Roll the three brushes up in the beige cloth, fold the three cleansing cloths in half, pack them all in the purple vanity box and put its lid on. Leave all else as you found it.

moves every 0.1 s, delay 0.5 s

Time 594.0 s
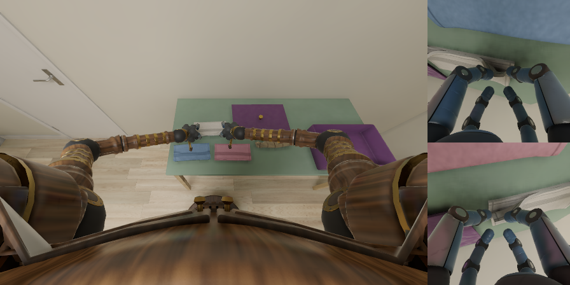C563 R524732399479578559442442557039t500468680i528500679m500527679r473500679e619627314 L464732394521578559443559443040t500533681i528500679m500473679r472500679e372628305 E500562

R498486508494498499500t500498500m500502500 L502485509494502501500t500502500i502500500m500498500r498500500
R498485510493498499500r499500500 L502485511493502501500
R497485511492498499500t500498500i502500500m500502500r498500500e487466530 L502486512492502501500r499500500
R497486512492498498500 L502486513492502502500m500499500r499500500
R497487513492498498500t500498500m500502500r498500500 L502487514492502502500t500501500i502500500m500498500r498500500
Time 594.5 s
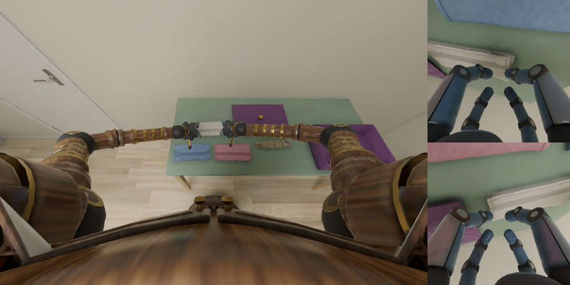C563 R524727399479581555441445559040t500471679i530500679m500530679r470500679e621621317 L464727395521581555442555440040t500530679i530500679m500470679r470500679e369621309 E500562

R498488513492498499500 L503488514492502501500
R498490512492498499500i502500500r499500500 L502490513492502501500t500502500m500498500r498500500
R498493511493498498500r499500500 L502493512493502501500e521476524
R498496510494498499500t500499500m500501500r499500500e480485516 L501496512494502501500i501500500m500499500e521481521
R499498511494499499500r499500500 L501498512494501501500t500501500r499500500
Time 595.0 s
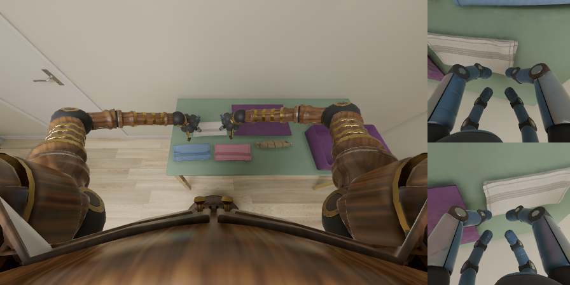C563 R523720404479588542438455564045t500468679i532500679m500532679r468500679e617606329 L465720401520588543438545435044t500532679i532500679m500468679r468500679e373606323 E500562

R500499511494499499500t500498500i501500500m500502500r499500500 L501499511494501501500i502500500m500499500r499500500
R499500511495499499500r499500500 L501500512495501501500
R500501512495499499500i501500500r498500500e481502508 L500500513495501501500t500501500m500499500r499500500e519500510
R499501512495499499500r499500500e480503507 L501500512495501501500m500499500e520502510
R500500513495499499500t500499500i501500500m500501500r499500500e480506506 L501500513495501501500t500502500i501500500m500498500r498500500e520506508
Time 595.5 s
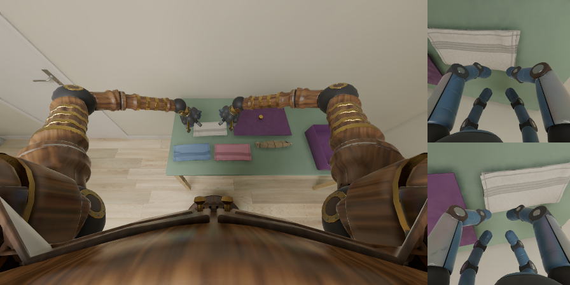C563 R522717411480593530435465567048t500466679i534500679m500533679r466500679e609594339 L466717408520593530435535432048t500534679i534500679m500466679r466500679e382592335 E500562

R500501512495499499500r499500500e480510505 L501502512495501501500m500499500r499500500e520510506
R500501511496499499500i502500500m500501500e480511504 L500501512496501501500i501500500m500499500r498500500e519511506
R500501510496499499500r499500500e480511503 L500501511496501501500m500499500r499500500e518511505
R500501509496499499500t500499500m500501500r499500500e480510503 L501501509496501500500t500501500i501500500e519511505
R500501507496499500500r499500500e480510503 L500501507496500500500m500499500e518511504
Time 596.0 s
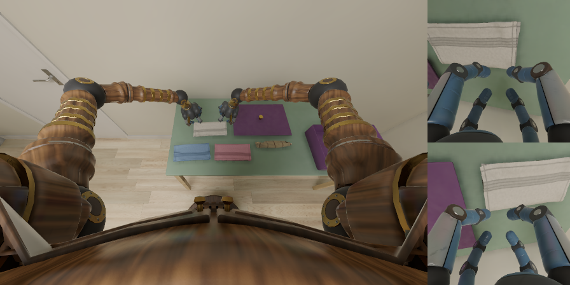C563 R521717417481596520433473569051t500465679i535500679m500535679r465500679e600592343 L466718415519596520434527430050t500535679i535500679m500465679r465500679e390589340 E500562

R500500505497500500500t500498500i501500500m500502500r498500500e482509502 L500499506497500501500i502500500m500499500r499500500
R500499503498500499500r499500500 L500499503497501501500m500499500
R500499501498500499500
R500499499499500500500 L501500499
L501499499
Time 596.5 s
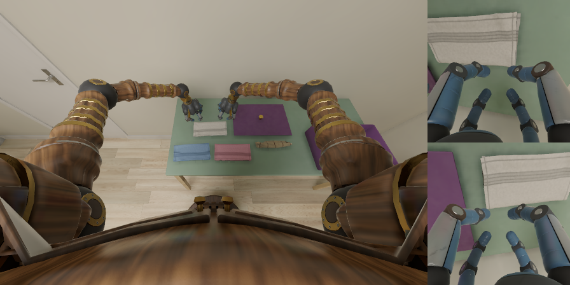C563 R521718423482598511431480570053t500464679i537500679m500536679r464500679e592596345 L466719421518598511432520429054t500537679i536500679m500463679r463500679e398593343 E500562

hold
hold
R500501499500500499500 L500501499500500501500
R499504499500500498500 L500504498499500502500
R498508498500500498500 L500508497499500502500
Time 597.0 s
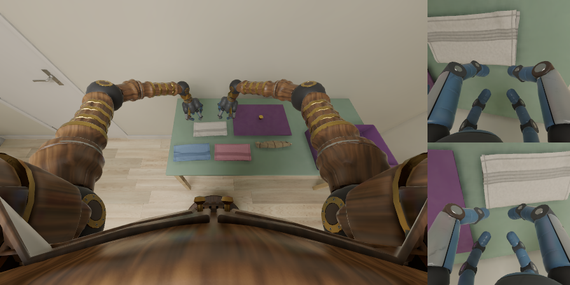C563 R521719425482598507431483570057t500462679i538500679m500538679r463500679e587598346 L466719422518598507431517429055t500537679i538500679m500463679r463500679e402595344 E500562

R498510497499500498500t500501500m500499500 L499510498499500502500i499500500
R498513497499500497500 L500513497499500503500
R497514497499500497500 L500514496
R497515496499500497500 L500515496500500503500
R497514497 L499514497500500503500
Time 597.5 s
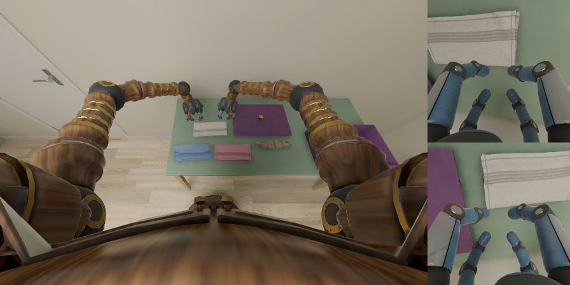C563 R521720425484599507431484570057t500462679i538500679m500538679r463500679e586598346 L466721422516599506431515429055t500537679i538500679m500463679r463500679e404596344 E500562

R498513497500500498500 L501513497499500503500
R499511497500500497500 L500511497
R499509498500500498500 L501509497499500502500
R499508498499500499500 L500508498
R500508497 L500508498e516508501
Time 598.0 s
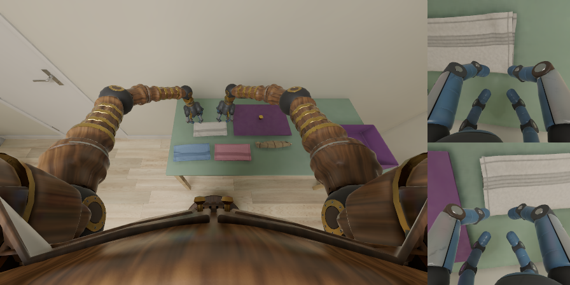C563 R519729424489599504430489571055t500463679i538500679m500537679r463500679e578604346 L466729421511599504430511429055t500537679i537500679m500463679r463500679e409601344 E500562

R499507497 L500507498500500500500e515508501
R499506497500499499500 L501506498e514510500
R500506497 L501506497499500501500e515512498
R499506497499500500500 L500505498e516512499
R499505498 L500505498e515511499
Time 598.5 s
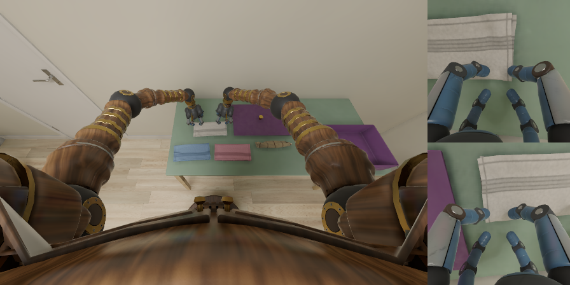C563 R519735423491600502430492571055t500463679i538500679m500537679r463500679e570609344 L466735420508600502430508429055t500537679i537500679m500463679r463500679e415605344 E500562

R500503498500500499500 L500505498
R500502498500500499500 L501503498499500500500
R500502497 L500501498
L501501498t500501500
R500500498500500500500t500499500
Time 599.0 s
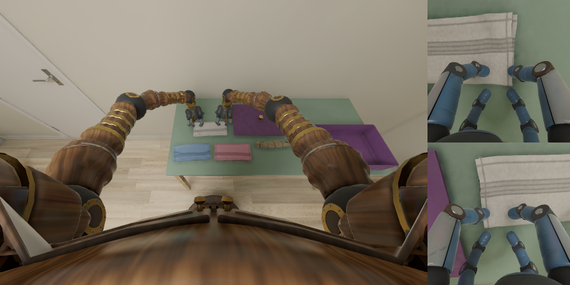C563 R518739423492600501429494570055t500463679i538500679m500537679r463500679e565612343 L466739420508600501430506429055t500537679i537500679m500463679r463500679e419608344 E500562

R500500498t500499500
hold
Rt500499500 Li500500499
Rt500501501i498500500m500498500r502500500 Li499500499m500501499r501500499
Rt500503499i493500498m500493498r506500498 L501501498500500501500t500497499i493500498m500506498r507500498
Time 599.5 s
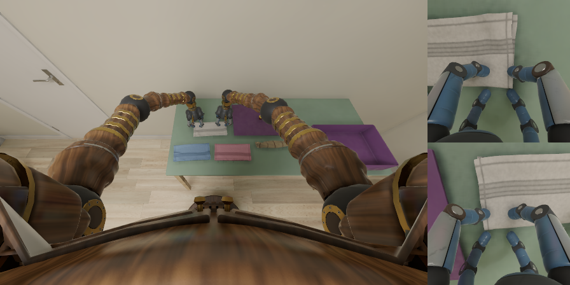C563 R518741423493600500429495570054t500464679i538500679m500537679r463500679e561614343 L466741420508600500430505429054t500536679i537500679m500463679r463500679e422610343 E500562

R500500497500500499500t500508497i486500494m500486494r513500495 Lt500492497i487500495m500513495r513500495
R500501498t500514494i478500490m500478490r521500491 L501501498501500501500t500486494i479500491m500520491r521500491
R499501498501500499500t500512495r518500492 L500501499501500501500t500484492i476500488m500523488r523500488
Ri490500496m500491496r510500496 Lt500490496i485500494m500514494r514500494
Rt500500501i501500502m500501502r500500501 Lt500498500i497500500m500502500r502500500
Rt500497503i506500505m500506505r494500505 Lt500504503i505500504m500494505r494500505
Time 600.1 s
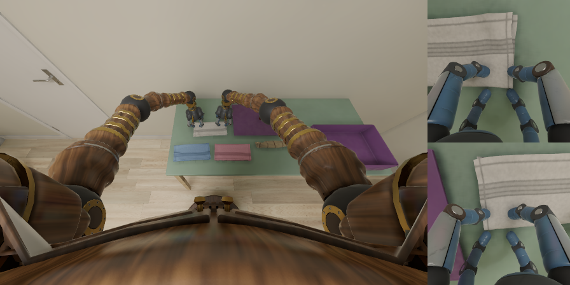C563 R518741423493600500429495570051t500465679i536500679m500535679r464500679e560614343 L466741420507600499430504429052t500536678i536500678m500464678r464500678e423611343 E500562

Rt500496504i507500505m500507505r493500505 Lt500504504i507500505m500493506r493500506
Rr494500504 Lt500504504i507500505m500493505r493500505
R501498497t500499501i502500501m500501501r498500501 Lt500502502i503500502m500497502r497500502
Rt500501500i498500499m500497499r502500499 L501499498t500497499i496500498m500504498r504500498
Ri499500500m500498499r502500499 Lt500498500i497500499m500503499r503500499
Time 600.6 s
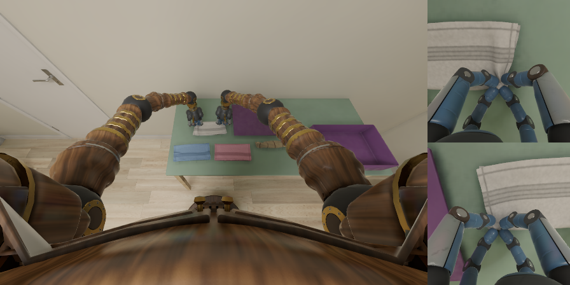C563 R518742423495600500429496570018t500478673i516500671m500515671r484500671e558615342 L466742420506600500430504429015t500520672i513500670m500486669r486500669e424611343 E500562

Rt500501500i497500499m500496499r504500499 Lt500498500i497500499m500504499r504500499
Rt500506497i490500495m500490495r511500495 Lt500494498i491500496m500509496r509500496
Rt500511495i483500491m500483491r517500491 L501499498t500490495i486500493m500514493r514500492
Rt500512494i483500490m500484490r517500490 Lt500489494i484500491m500515491r515500491
R499498497t500509496i488500494m500488493 Lt500490495m500513493r514500492
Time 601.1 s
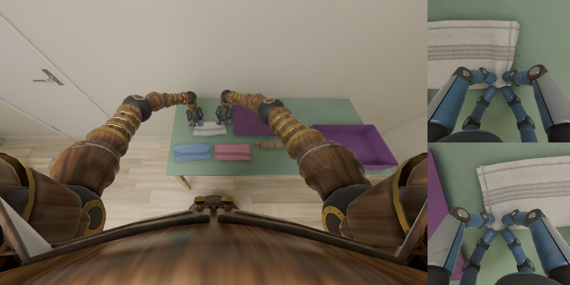C563 R518742423495600500429496570024t500477675i521500674m500520675r478500675e558615342 L466742420506600500430504429022t500522675i518500674m500480674r481500674e424611343 E500562

Rr512500494 Lt500490495i486500492m500513493
Rt500507497 Lt500490495r514499492
Rt500508496i489501494m501489494r513499493 L501499498t500489494m500514492r515499491
Li485500491
R500498498t500509495i488501493m500488493r514499492 Lt500488494
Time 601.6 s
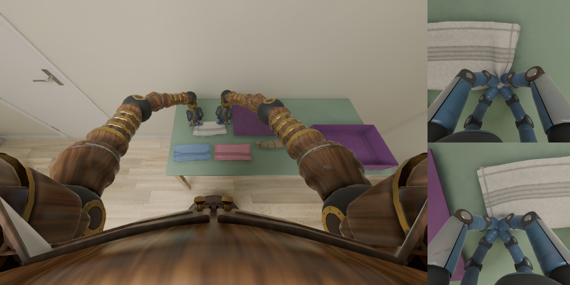C563 R518742423495600500429496570005t500485672i510499669m499509670r488501671e558615342 L466742420506600500430504429011t500518674i512500672m500487671r487501672e424611343 E500562

Rm500487493 L501499498m500515491
R500498497 Lr516499490
Rt500510495i487501492m501487492 Lt500488493i484500490
R500498497r515500491 Lm500516491
Rm500487491
Rt500510494i486501491m500486491r516499490 Lr517500490
Rt500511494 L501499498t500487493
